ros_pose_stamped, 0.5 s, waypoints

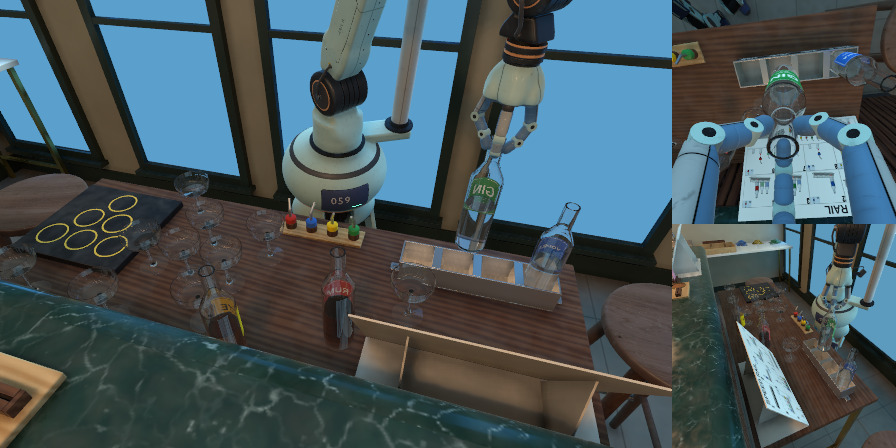R 445 184 355, 1 -2 -100, 91 41 0, 19, tips 0 -19 144, 15 9 144, -14 8 144. Base. Camera 1004 -227 714, -75 16 -64, 21 98 -1
pose: {position: {x: 0.4452, y: 0.1836, z: 0.3554}, orientation: {x: 0.542, y: 0.840, z: -0.006, w: 0.008}}
gripper: {position: 0.0193}
thumb: {thumb_x: 0.0000, thumb_y: -0.0190, thumb_z: 0.1444}
index: {index_x: 0.0151, index_y: 0.0090, index_z: 0.1441}
middle: {middle_x: -0.0143, middle_y: 0.0080, middle_z: 0.1439}
base: {forward: 0.0000, left: 0.0000, turn_left: 0.000}

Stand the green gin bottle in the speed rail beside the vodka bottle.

pose: {position: {x: 0.4736, y: 0.2489, z: 0.3244}, orientation: {x: 0.496, y: 0.868, z: -0.001, w: 0.006}}
gripper: {position: 0.0047}
thumb: {thumb_x: 0.0000, thumb_y: 0.0059, thumb_z: 0.1297}
index: {index_x: -0.0139, index_y: -0.0110, index_z: 0.1201}
middle: {middle_x: 0.0145, middle_y: -0.0082, middle_z: 0.1219}
base: {forward: 0.0000, left: -0.0001, turn_left: 0.000}
